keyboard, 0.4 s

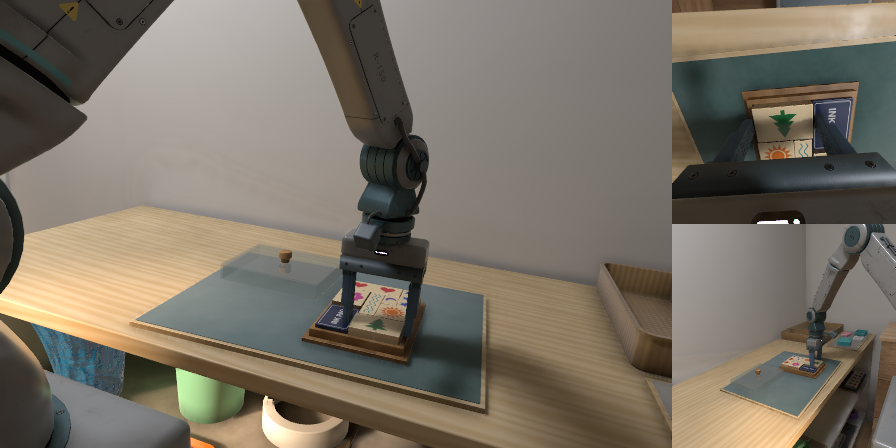R 80 294 594, 0 100 0, -95 0 31, 76. Base. Camera 341, 2 26 97, 100 -7 0

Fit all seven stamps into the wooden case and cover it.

> a7 r26 w10 e1
